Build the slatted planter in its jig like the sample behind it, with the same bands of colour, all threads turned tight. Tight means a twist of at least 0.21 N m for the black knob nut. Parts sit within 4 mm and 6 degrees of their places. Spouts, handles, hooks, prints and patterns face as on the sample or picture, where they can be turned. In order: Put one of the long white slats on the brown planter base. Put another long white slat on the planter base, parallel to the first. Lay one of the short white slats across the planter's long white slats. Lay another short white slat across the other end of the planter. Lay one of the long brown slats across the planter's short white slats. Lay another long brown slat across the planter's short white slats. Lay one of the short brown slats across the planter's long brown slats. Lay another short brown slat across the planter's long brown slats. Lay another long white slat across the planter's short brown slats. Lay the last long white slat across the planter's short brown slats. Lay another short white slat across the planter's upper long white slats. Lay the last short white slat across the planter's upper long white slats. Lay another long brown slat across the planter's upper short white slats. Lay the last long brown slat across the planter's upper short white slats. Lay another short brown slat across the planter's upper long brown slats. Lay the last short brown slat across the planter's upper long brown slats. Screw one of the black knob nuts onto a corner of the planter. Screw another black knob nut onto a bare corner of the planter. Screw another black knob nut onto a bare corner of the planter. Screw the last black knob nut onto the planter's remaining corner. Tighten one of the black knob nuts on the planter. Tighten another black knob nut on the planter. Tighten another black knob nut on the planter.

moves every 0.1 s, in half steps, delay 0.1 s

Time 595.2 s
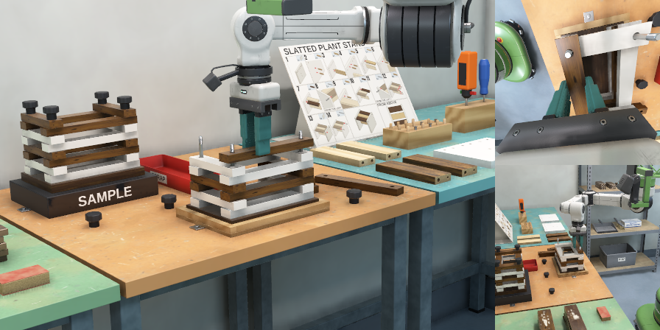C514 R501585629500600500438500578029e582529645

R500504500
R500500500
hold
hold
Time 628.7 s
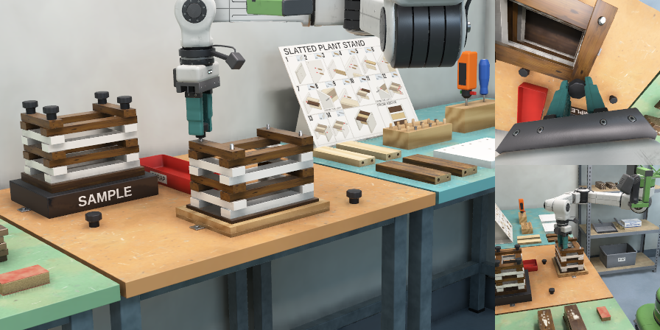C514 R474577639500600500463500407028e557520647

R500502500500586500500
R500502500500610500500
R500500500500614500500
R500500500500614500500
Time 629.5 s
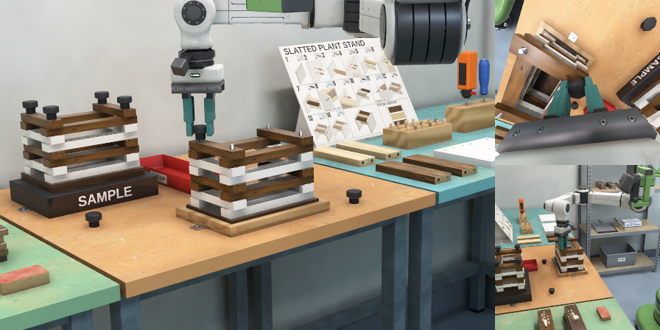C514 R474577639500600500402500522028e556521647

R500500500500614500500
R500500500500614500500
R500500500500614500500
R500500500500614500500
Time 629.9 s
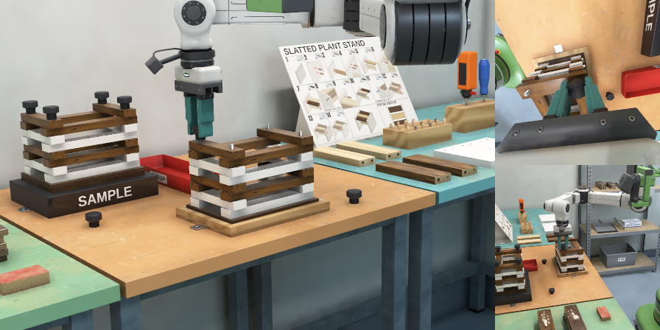C514 R474577639500600500449500586028e556520647

R500500500500614500500
R500500500500614500500
R500500500500614500500
R500500500500612500500
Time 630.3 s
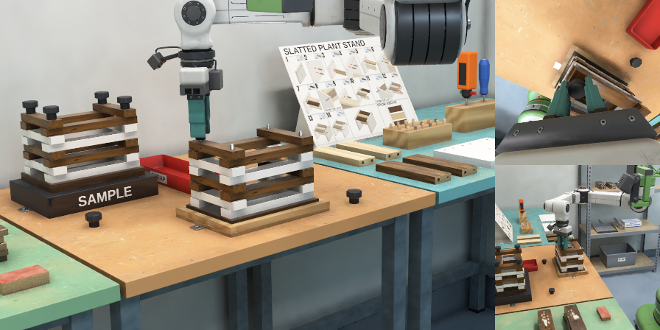C514 R474577639500600500527500596028e556519647

R500500500500612500500e500502500
R500500500500614500500
R500500500500614500500
R500500500500614500500
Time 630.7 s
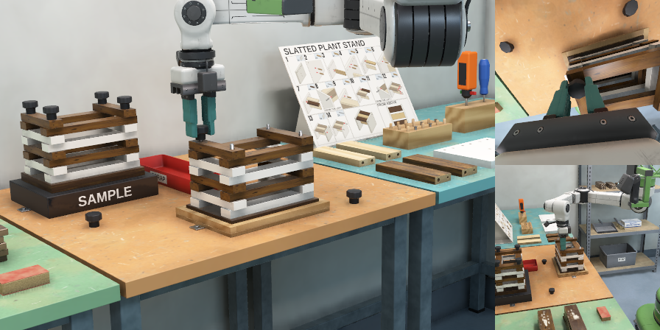C514 R474577639500600500588500547028e556519647

R500500500500614500500
R500500500500614500500e500502500
R500500500500614500500
R500500500500614500500
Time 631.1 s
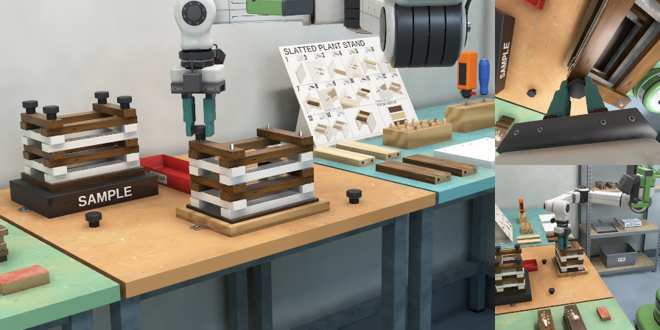C514 R474577639500600500595500468028e556519647

R500500500500614500500
R500500500500614500500
R500500500500606500500e500500500
R500498500500568500500
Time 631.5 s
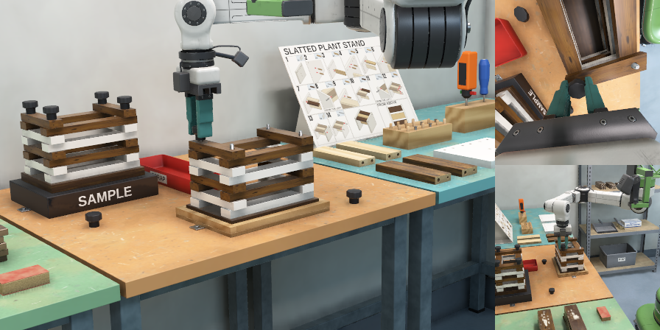C514 R474577639500600500542500409028e556518647

R500498500500528500500
hold
hold
R500498500500500500510
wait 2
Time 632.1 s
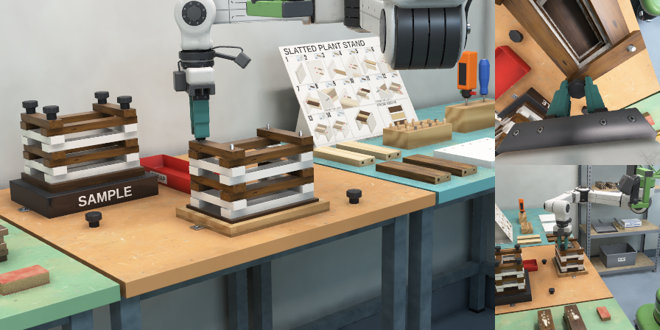C514 R474577639500600500522500402028e556518647

hold
hold
hold
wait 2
R500500500500492500500
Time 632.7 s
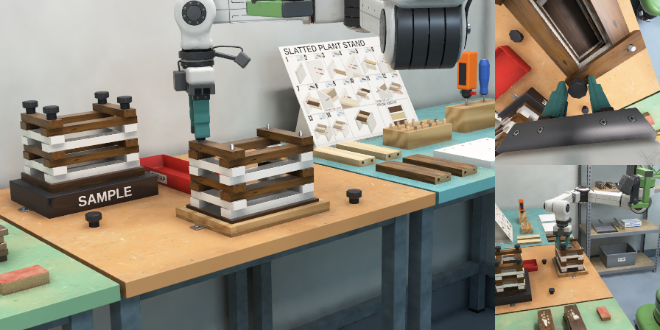C514 R474577640500600500522500402038e556518647

R500500500500452500500
R501500498500410500500
R501500498500388500500
R500500500500384500500
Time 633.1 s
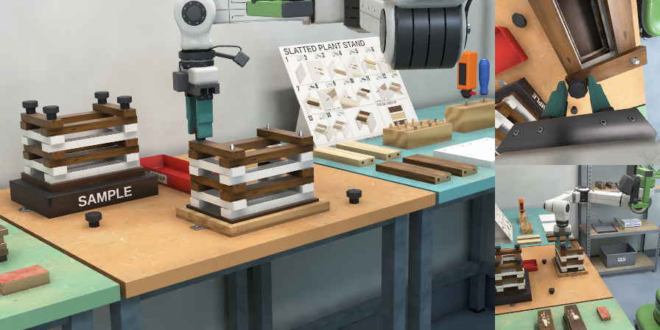C514 R474577639500600500552500415038e556518647

R500500500500384500500
R500498500500384500500
R500498500500384500500
R500500500500384500500
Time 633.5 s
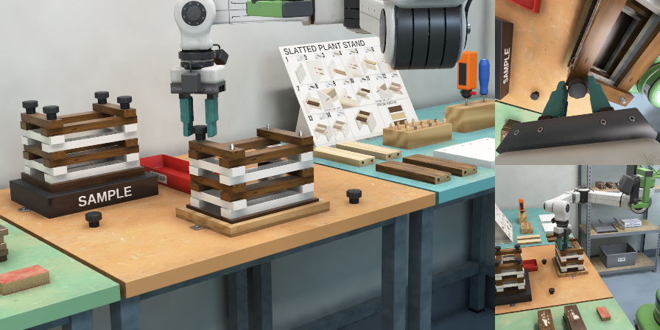C514 R474577639500600500598500480038e556518647

R502500501500382500500
R502498501500382500500
R500498500499384502500
R500500500499384502500
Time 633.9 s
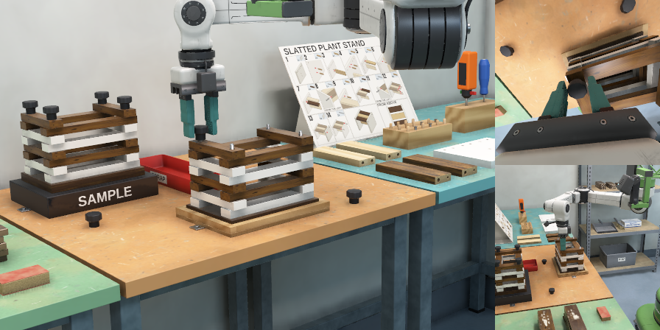C514 R474577640500600500580500560038e556519647

R500500500500384500500e502510501
R501500498502382501500
R499500497500382500500
R500500500500384500500
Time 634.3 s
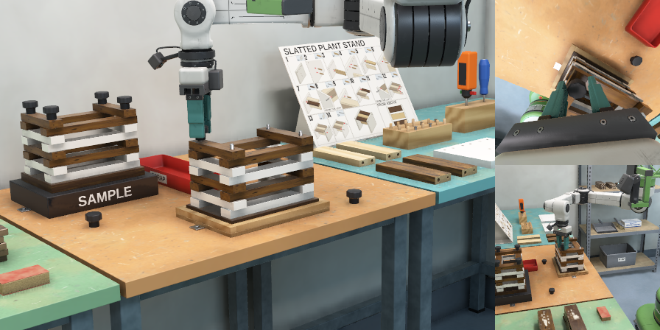C514 R474577639500600500510500600038e556520647

R500498500500384500500
R500498500499384502500
R500498500500382500500
R500500500500382500500
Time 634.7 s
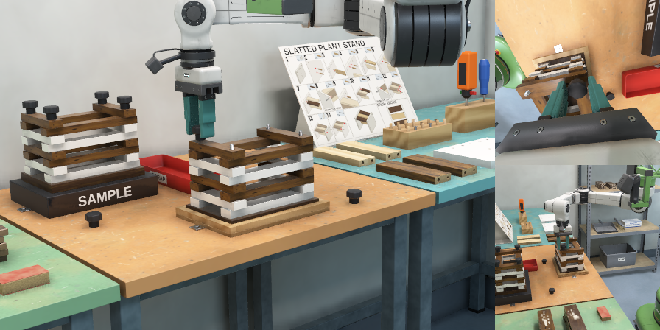C514 R474577639500600500433500574038e556520647

R500500500500382500500
R500500500500384500500
R500498500500384500500e500506500
R501498498500384500500
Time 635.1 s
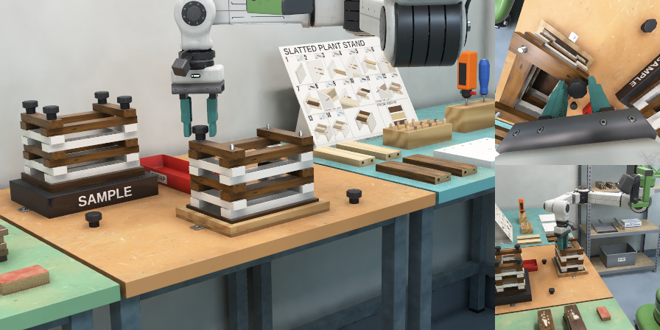C514 R474577640500600500400500499038e556520647

R501500498500384500500
R500498500500382500500
R500500500500382500500
R500500500500390500500
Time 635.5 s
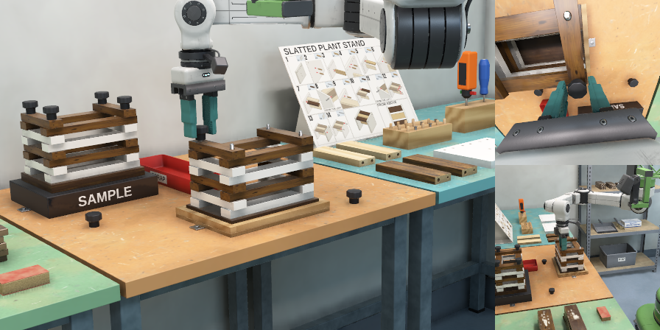C514 R474577639500600500433500425038e556521647

R500500500500430500500
R502500501500472500500
hold
R501498498500500500462
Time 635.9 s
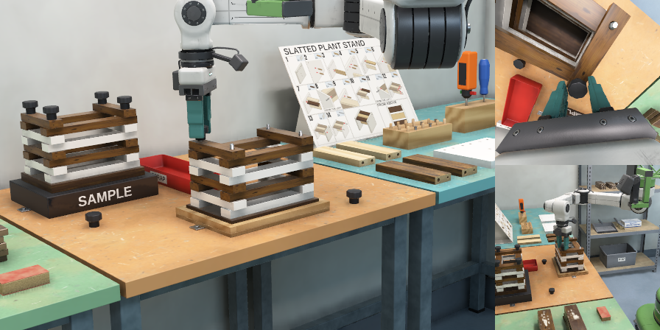C514 R474577640500600500480500402038e556521647

hold
hold
R500500500
hold
